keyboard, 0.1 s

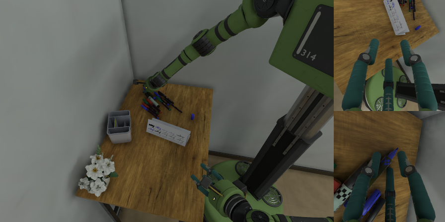R -133 775 904, -41 73 55, -44 -68 58, 33. L 108 611 283, -42 46 78, 27 -76 59, 42. Camera 799, -1 73 68, 100 1 0

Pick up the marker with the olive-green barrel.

-
